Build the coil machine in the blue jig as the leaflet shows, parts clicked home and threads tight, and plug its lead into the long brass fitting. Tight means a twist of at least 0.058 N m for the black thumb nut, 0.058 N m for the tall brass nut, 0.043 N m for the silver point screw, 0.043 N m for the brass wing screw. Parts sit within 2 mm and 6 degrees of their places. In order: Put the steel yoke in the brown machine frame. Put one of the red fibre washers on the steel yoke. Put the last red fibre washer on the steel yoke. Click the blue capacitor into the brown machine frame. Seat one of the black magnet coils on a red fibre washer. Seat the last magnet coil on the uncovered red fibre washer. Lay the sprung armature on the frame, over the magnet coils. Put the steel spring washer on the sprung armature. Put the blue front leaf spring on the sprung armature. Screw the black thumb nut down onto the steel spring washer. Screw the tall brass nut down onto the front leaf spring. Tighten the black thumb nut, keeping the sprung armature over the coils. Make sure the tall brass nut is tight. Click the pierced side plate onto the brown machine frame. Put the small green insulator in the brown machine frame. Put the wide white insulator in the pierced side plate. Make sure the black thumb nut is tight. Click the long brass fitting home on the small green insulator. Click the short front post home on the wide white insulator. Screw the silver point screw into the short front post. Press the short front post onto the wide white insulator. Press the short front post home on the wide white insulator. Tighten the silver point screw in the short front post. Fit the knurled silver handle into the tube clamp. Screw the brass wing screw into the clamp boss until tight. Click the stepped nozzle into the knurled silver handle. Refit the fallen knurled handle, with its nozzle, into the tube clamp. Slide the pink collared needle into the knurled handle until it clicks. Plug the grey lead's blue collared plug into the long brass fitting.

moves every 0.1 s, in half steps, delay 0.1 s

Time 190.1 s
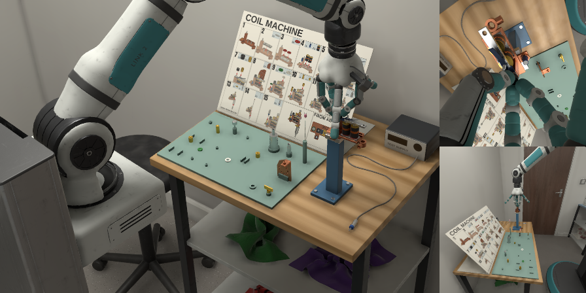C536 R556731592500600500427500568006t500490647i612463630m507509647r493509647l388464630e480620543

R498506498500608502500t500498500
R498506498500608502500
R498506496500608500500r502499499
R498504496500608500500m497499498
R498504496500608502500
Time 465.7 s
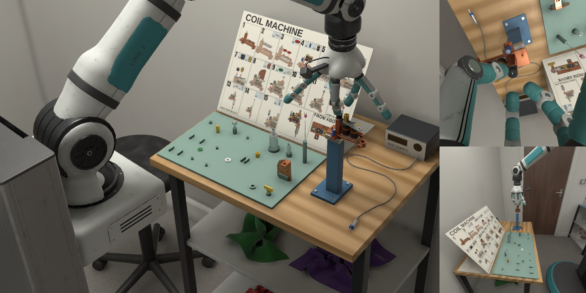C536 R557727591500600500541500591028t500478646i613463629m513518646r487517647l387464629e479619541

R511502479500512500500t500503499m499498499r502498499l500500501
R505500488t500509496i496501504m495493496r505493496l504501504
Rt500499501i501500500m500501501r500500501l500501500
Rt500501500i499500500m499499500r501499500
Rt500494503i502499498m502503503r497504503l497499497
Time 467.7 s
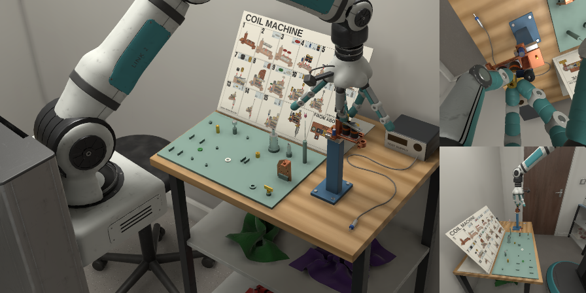C536 R559730587500600500547500588009t500487647i611464631m507510647r492510648l388464630e481620541

Rt500504498m498497498r503496497
Rt500510494i499500501m495493495r507491494l501500501
Rt500516490i496501503m492490491r510487491l505502504
Rt500513492i493502506m493492493r508490493l508503507
Rt500512493i493502505m494492494l506502505
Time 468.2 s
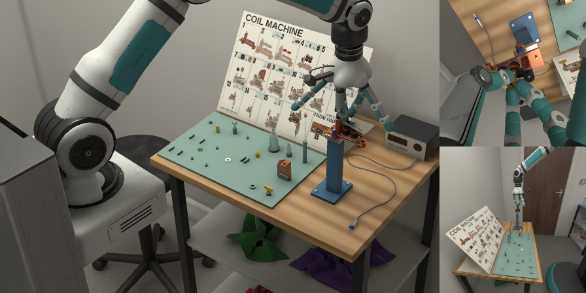C536 R559730588500600500547500588006t500489646i609465633m506508647r494509647l391465633e481620541

Ri494502505m495492494r506489493l506502505
Ri494502505l506502505
Ri494502504l506502504
Ri497501502l503501502
Ri498501501m495492495
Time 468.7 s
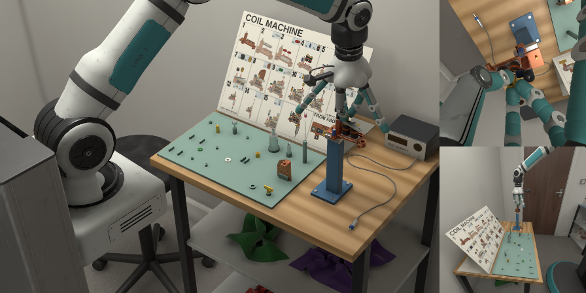C536 R559730588500600500547500588006t500489646i599468640m506508646r494509647l402468641e481620541

R500494498i497501502
R500492498500498500500
R502494500500486500500
R504494500502472500500t500513493m494490494r507487492
R504494502502464500500t500515491m493489492r507486491
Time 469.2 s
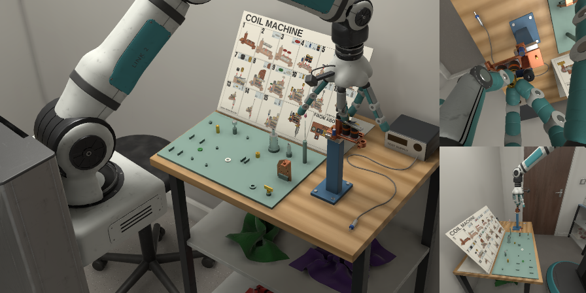C536 R559730588500600500541500591006t500488647i596469642m506508647r494509647l403469642e481620541

R504494502500466500500t500516490m492488492r508485490
R502494500500480500500m492488491
Rt500516490l497499498
hold
hold
hold
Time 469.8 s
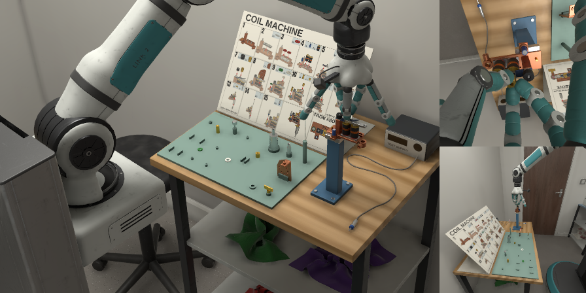C536 R560730589500600501523499597006t500489647i596469643m506508647r493509647l402468641e482621541

hold
hold
hold
Rr508484489
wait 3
R500498496
R500500496500502500500
hold
hold
Rt500512492m495492494r506488492
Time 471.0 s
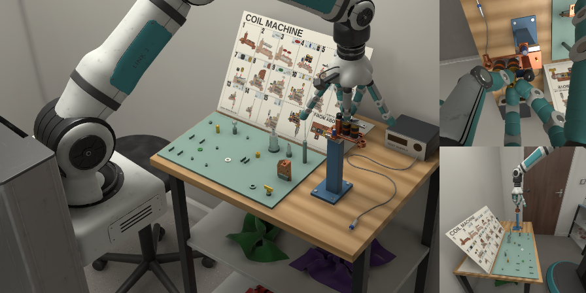C536 R560730589500600501524499597006t500488647i596469643m506508646r493509647l402468641e482621541

Rt500504498m498497498r502496498l499500500
Rt500499500m500501500r500501500
hold
Rt500499500m500500499r499500500
Rm500500499r499500499l501500501
Rt500497499m501502499r498502499l500500501
Rt500493499i506498496m504506499r496506499l496498497
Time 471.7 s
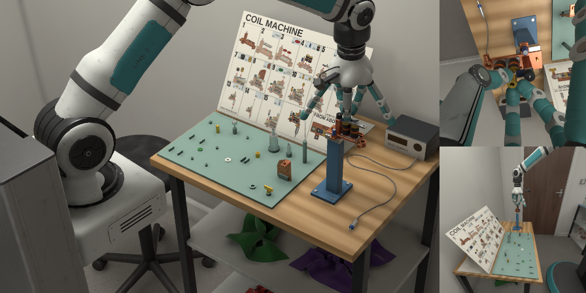C536 R560730588500600501524499597010t500486647i596469643m507510647r492511648l402468641e482621541

Ri509497493m505508500r495506500l493498495
Rt500496500i509497493m504505500r497504500l489496491
Ri510497492m502502501
Ri509497492l495498495
Ri507498494l496499497
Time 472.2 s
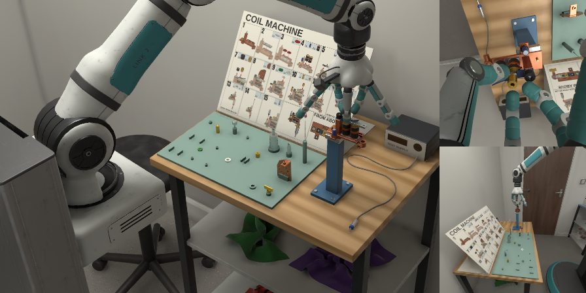C536 R560730588500600501524499597025t500480646i607465634m512516646r488516647l394466635e482621541

Rl496499496
Ri503499498l497499497
Rt500499500m500501500r500501500l496499497
R498492500
R496486500500498500500
R494482502l496499497
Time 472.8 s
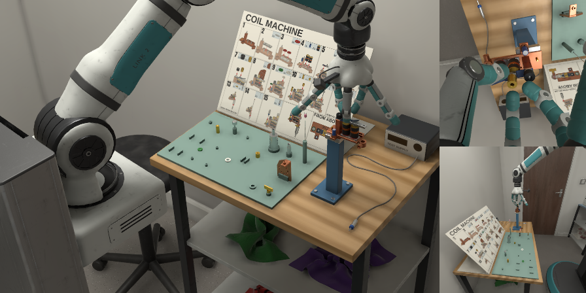C536 R560729589500600501524499597026t500479646i613463629m512517647r488517647l392465634e481621541

R490484505500498500500l496499496
R487490509500494500500l496499496
R485496511500490500500l497499497
R485502511l498499498
R487506509
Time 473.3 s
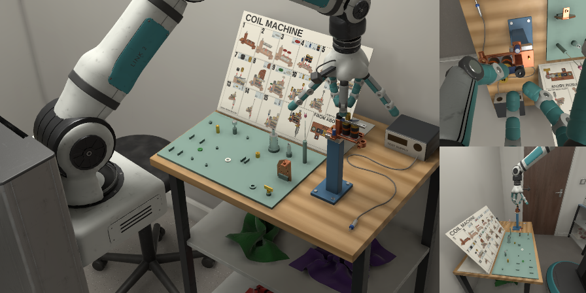C536 R557727591500600500518500598026t500479646i613463629m512517647r488517647l388464630e480619542

R490510505
R496512500
R500508498
hold
hold
